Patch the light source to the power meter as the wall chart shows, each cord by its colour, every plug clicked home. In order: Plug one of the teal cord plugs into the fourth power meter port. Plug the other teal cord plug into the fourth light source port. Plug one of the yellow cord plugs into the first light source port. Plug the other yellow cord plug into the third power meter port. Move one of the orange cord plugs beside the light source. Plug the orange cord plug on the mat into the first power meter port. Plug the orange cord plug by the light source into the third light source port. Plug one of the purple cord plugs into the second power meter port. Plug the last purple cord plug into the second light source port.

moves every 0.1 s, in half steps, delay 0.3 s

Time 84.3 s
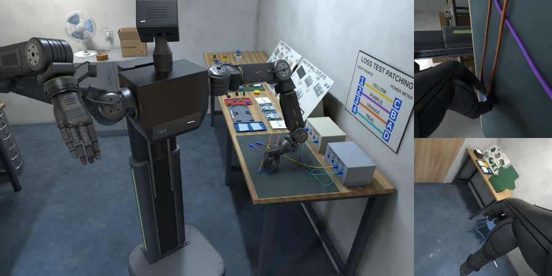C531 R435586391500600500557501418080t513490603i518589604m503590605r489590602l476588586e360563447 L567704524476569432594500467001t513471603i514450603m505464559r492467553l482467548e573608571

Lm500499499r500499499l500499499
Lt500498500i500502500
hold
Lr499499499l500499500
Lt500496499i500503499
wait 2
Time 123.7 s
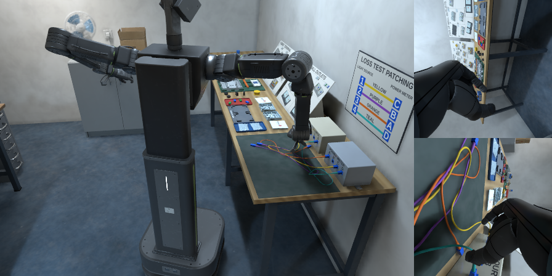C531 R609692565561570537448500586033t513508604i513569605m505537563r491534555l482533550e582588526 L387652661499569572400500499013t512478604i513442606m505463562r492466556l482467550e345575575

Rt500502500i500496500
Ri500498500
Rt501510497i501489497m500500498r500500499l501500499
R499500507499508498500t500504499i500497499m500500499r501500500
R497500520499524498500t501511497i501490497m500500498r500500499l500500498
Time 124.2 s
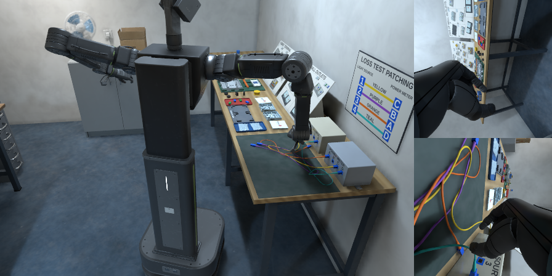C531 R609692565562570537449500586015t513520605i513559605m505537563r491534555l482533550e582588527 L387652661499569572400500499013t512478604i513442606m505463562r492466556l482467550e345575575

R496502531501538497500t499496501i499505501m500500501r500500501l500500501
R496506540502544499500i499505502l500500501
R503514541501544502500r500500501e503522496
R512522537501544502500e521526523
R522530525498544501500e530530541
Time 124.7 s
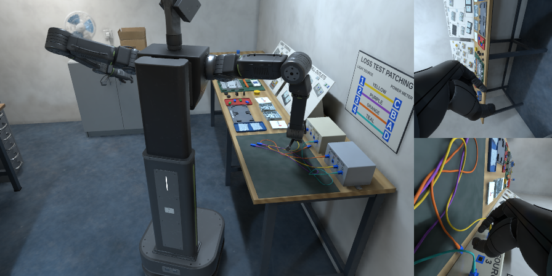C531 R609693568567569527462500592006t513526603i514553604m506537561r492534555l482533550e580588524 L387652661499569572400500499013t512478604i513442606m505463562r492466556l482467550e345575575

R532532510498542501500e532530549
R535530498498536501500e528524546
R537524492500526500500e525518544
R533520490499516498500e521518541
R525520492e516514530
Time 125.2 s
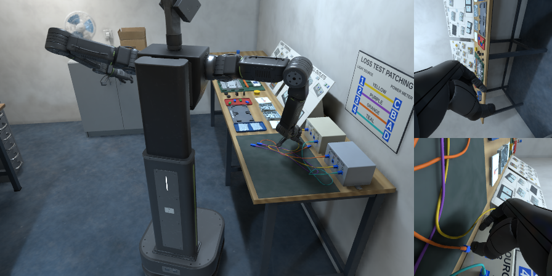C531 R614698573572569505493500600013t512521604i513557606m506537562r492534556l482533550e584594528 L387652661499569572400500499013t512478604i513442606m505463562r492466556l482467550e345575575

R517516494e512512528
R510514497
R505510502500504500500
R502504508500508500500
R499502516500514500500
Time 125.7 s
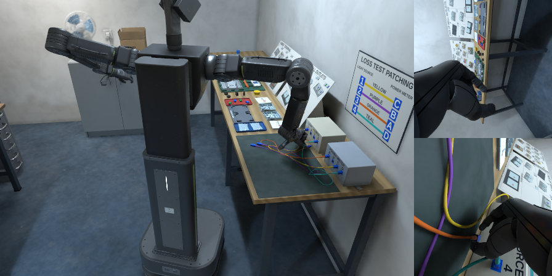C531 R620703571572569498503500600013t512521604i513557606m506537562r492534556l482533550e588597536 L387652661499569572400500499013t512478604i513442606m505463562r492466556l482467550e345575575

R498500521500518500500
R498500523500518500500
R498498521500516500500
R499500516500512500500
R498500510500508500500
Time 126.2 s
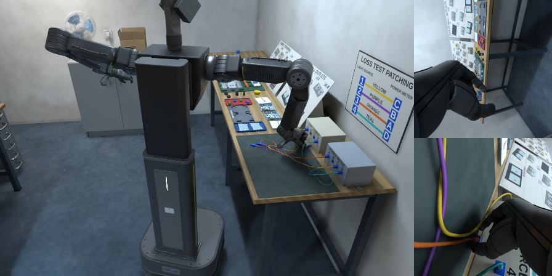C531 R620704573572569492511500599013t512521604i513557606m506537562r492534556l482533550e589599538 L387652661499569572400500499013t512478604i513442606m505463562r492466556l482467550e345575575

hold
hold
hold
R500498500500504500500t500502501i500497500
R502498499502508499500t500504500i500495500
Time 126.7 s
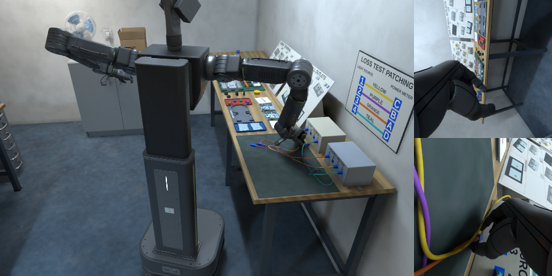C531 R620704576571569486519500598013t512521604i513557606m506537562r492534556l482533550e590600540 L387652661499569572400500499013t512478604i513442606m505463562r492466556l482467550e345575575

R504498503502512499500t500505500i500495500
R503500505500514500500i500496499
R502500508500516500500t501508498i501492498m500500499r500500498l500500499
R500500509500516500500t501512497i502489496m500500497l500500498
R501498511500516500500t501507498i501493498r500500497l501500498
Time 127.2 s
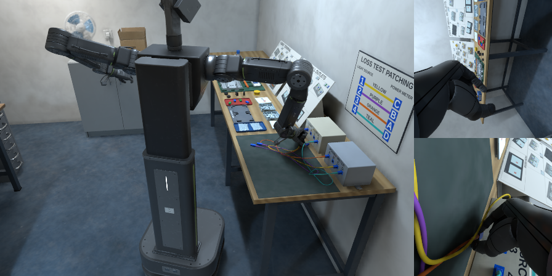C531 R620704576570569483523500597007t512525604i513553606m506537562r492534556l482533550e590600540 L387652661499569572400500499013t512478604i513442606m505463562r492466556l482467550e345575575

R498500510500512500500t500503499i500497499m500500497l501500498
R499500507500508500500m500500497r500500498l501500498
Rr500500498l500500498
Rm500500497r500500498l500500498
Ri500498500r500501498
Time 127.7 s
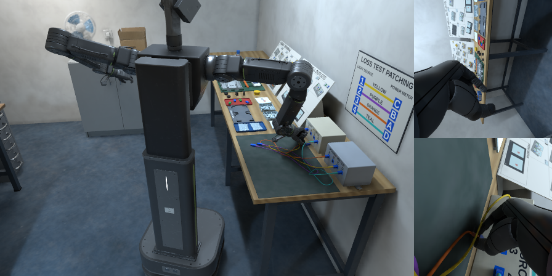C531 R620704578568569476534500594001t513529604i513548604m506537559r492534553l483533548e590602541 L387652661499569572400500499013t512478604i513442606m505463562r492466556l482467550e345575575

Rl500501499
Rt500502500
Rt500501500i500499499m500500501r500500501l500500501
R499500498500496500500t500499500i500500499r500499501l500499501
R499500498500486500500t500499500i500501500
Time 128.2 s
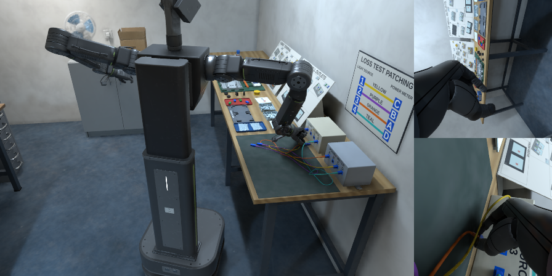C531 R620704578568569475535500594001t513529603i513549605m506537556r492534550l482534545e590602542 L387652661499569572400500499013t512478604i513442606m505463562r492466556l482467550e345575575

R500498496500476500500t500498500i500502500
R504498495500466500500t500497500i500503500
R505500493501460502500i500503500
R507500492500458500500t500498500i499504500m500500501r500500501l500500501
R505500493500458500500t500498501i499504501m500499503r500500502
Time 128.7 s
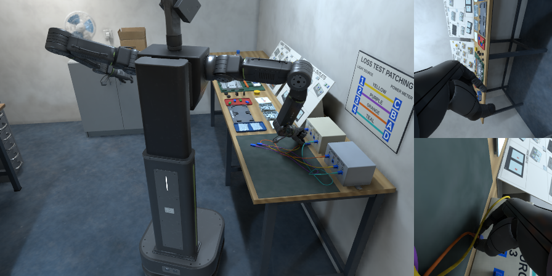C531 R620704578570569481526500597004t512527604i513550605m506537557r492534551l482533546e590601541 L387652661499569572400500499013t512478604i513442606m505463562r492466556l482467550e345575575

R505500493498464501500t500498501m500499503r500501503l500500502
R504500494498470501500t501498500i500502500m500499503
R503500496500482500500i500501500r500500502
R501500497500490500500t500499500i500501500m499500502l501500501
Rl501500501
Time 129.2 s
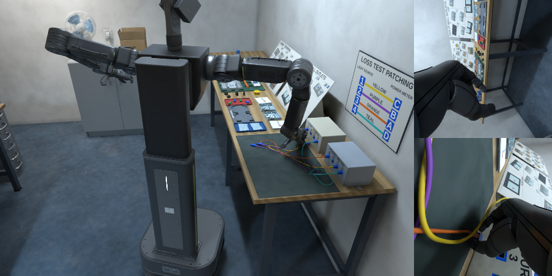C531 R622704577572569502497500600010t512523605i513555605m506536559r492534553l482533548e589599539 L387652661499569572400500499013t512478604i513442606m505463562r492466556l482467550e345575575

Rr500500501
Rm500501501l500500501
hold
R501498502500494500500
R503498501501486502500
R503498501503482501500
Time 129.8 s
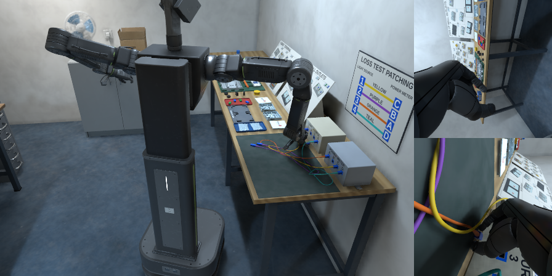C531 R622704577572570507490500600012t512522605i513557605m505536562r492534555l482533550e589599539 L387652661499569572400500499013t512478604i513442606m505463562r492466556l482467550e345575575

R504500500500480500500
R502500499500486500500
R500500500
R498500501
hold
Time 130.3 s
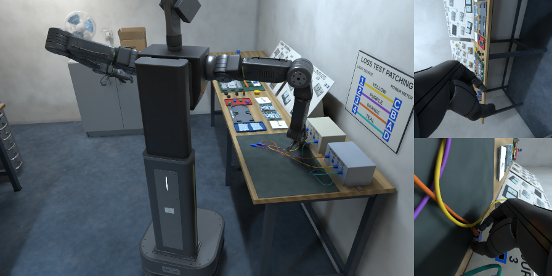C531 R623704577570570515480500598012t512522605i513557605m505537562r492534556l482533550e589599539 L387652661499569572400500499013t512478604i513442606m505463562r492466556l482467550e345575575

hold
Rt500505500i500496500
hold
Rt500505500i500495500
Rt500505500i500495500
Rt500505500i500495500
Rt500505500i501494500
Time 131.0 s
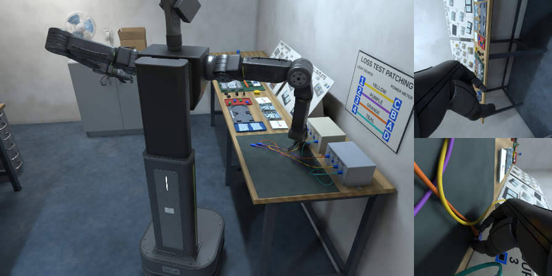C531 R623704578570570516478500598007t512525605i513554605m505537562r492534556l482533550e590599539 L387652661499569572400500499013t512478604i513442606m505463562r492466556l482467550e345575575

Rt501503499i501496499
Rt501507497i501492497m500500498r500500498l500500499
Rt501510496i502489495m500500497l500500498
Rt500506498i501494498r500500497l501500498
Rt500504499i501496499m500500497l501500498
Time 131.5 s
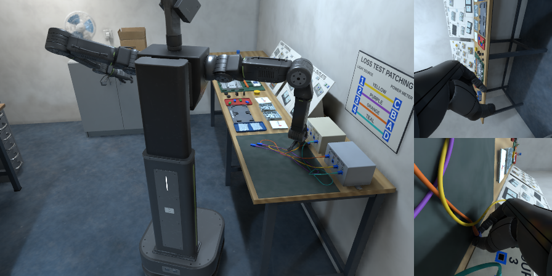C531 R622704578570570516478500598002t512529605i513551606m505537562r492534556l482533550e589599539 L387652661499569572400500499013t512478604i513442606m505463562r492466556l482467550e345575575

Rr500500498l500500498
Rm500500497r500500498
Rl500501499
hold
Rr499501499l500501499
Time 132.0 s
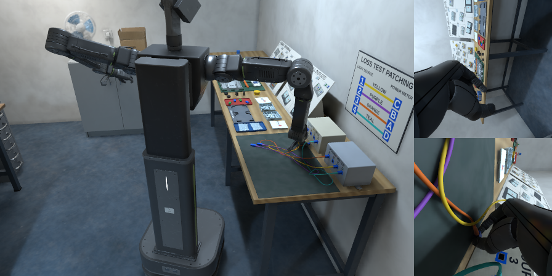C531 R623704577570570516478500598002t513529604i513550606m505537558r492534552l483533547e589599539 L387652661499569572400500499013t512478604i513442606m505463562r492466556l482467550e345575575

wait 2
R490490498t501509497i501491497m500500499r500501499
R479480498t501510496i501490496m500500498r500501498l500500499
R466462495500504500500t501511496i502489496l500501498
R461450493500508500500m500500498r500501498
R463438494500512500500t501510497m500501498
R474436493500514500500t501513496i502487495r500501499e471446456
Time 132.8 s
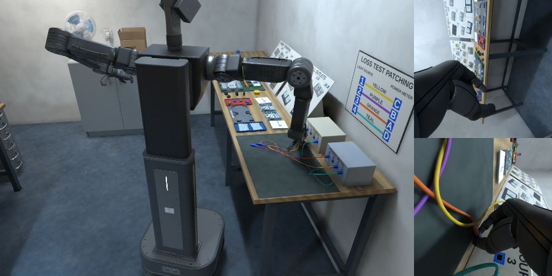C531 R621702577570570516478500598001t513530604i513550605m505537556r491535550l482534545e589597538 L387652661499569572400500499013t512478604i513442606m505463562r492466556l482467550e345575575

R498452496502512499500t502515495i502485494l500500499e477464469
R518472500502510499500t501512496i501487495r500500499e488484481
R523492502t501510497i501489496
hold
hold
